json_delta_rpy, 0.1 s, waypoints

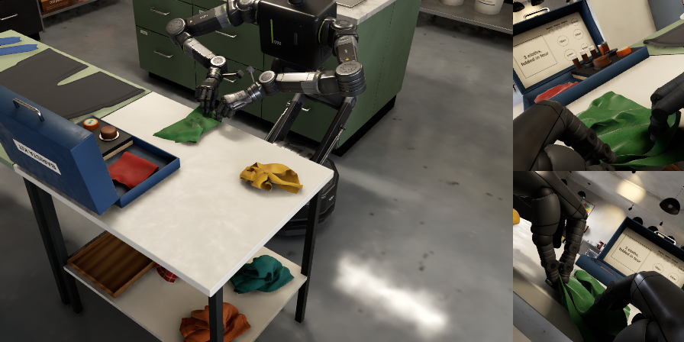R 504 -86 5, 57 28 -77, 74 23 63, 41, tips 15 19 124, 24 75 126, 6 74 126, -10 40 66, -21 39 59. L 536 1 27, 27 -41 -87, -87 28 -41, 0, tips 18 -41 125, 25 -51 126, 6 -50 125, -10 -43 55, -22 -42 51. Base. Camera 1798 1052 1044, -65 -45 -61, -59 81 3

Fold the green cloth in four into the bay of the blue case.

{"right": {"position": {"x": 1.9, "y": 1.3, "z": 0.7}, "rotation": {"roll": -0.2, "pitch": 0.8, "yaw": 0.2}, "grip": 0.38, "thumb": {"thumb_x": 0.0, "thumb_y": 2.4, "thumb_z": 0.0}, "index": {"index_x": 0.0, "index_y": -3.2, "index_z": 0.0}, "middle": {"middle_x": 0.0, "middle_y": -4.1, "middle_z": 0.0}, "ring": {"ring_x": 0.0, "ring_y": -0.2, "ring_z": 0.2}, "little": {"little_x": 0.2, "little_y": -0.1, "little_z": 0.0}}, "left": {"position": {"x": 0.1, "y": 0.0, "z": 0.0}, "rotation": {"roll": -0.3, "pitch": 0.4, "yaw": 0.1}, "thumb": {"thumb_x": -1.8, "thumb_y": -13.3, "thumb_z": -4.0}, "index": {"index_x": -3.8, "index_y": 9.3, "index_z": -3.5}, "middle": {"middle_x": -0.4, "middle_y": 5.1, "middle_z": -2.7}, "ring": {"ring_x": -0.1, "ring_y": -0.2, "ring_z": -0.3}, "little": {"little_x": 0.7, "little_y": 0.9, "little_z": 0.7}}, "base": {"forward": 0.3, "left": 0.1, "turn_left": 0.0}}
